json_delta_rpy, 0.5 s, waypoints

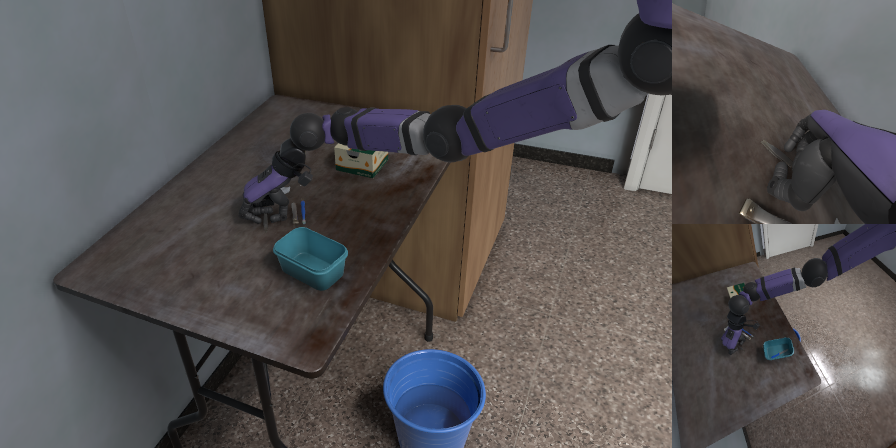R 683 -42 756, -1 0 -100, 85 53 0, 4, tips 18 31 104, 19 63 104, 6 36 87, -9 31 78, -18 32 70. Camera 41 832 1554, 38 -70 -60, -90 -43 -6

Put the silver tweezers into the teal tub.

{"arm": {"position": {"x": -1.2, "y": -0.2, "z": -2.2}, "rotation": {"roll": 0.0, "pitch": 0.2, "yaw": -0.1}, "grip": 0.00, "thumb": {"thumb_x": -0.1, "thumb_y": 5.0, "thumb_z": 0.1}, "index": {"index_x": 0.4, "index_y": -5.6, "index_z": 0.5}, "middle": {"middle_x": -0.1, "middle_y": 0.0, "middle_z": 0.1}, "ring": {"ring_x": -0.1, "ring_y": 0.6, "ring_z": -0.3}, "little": {"little_x": 1.2, "little_y": 0.4, "little_z": 0.3}}}
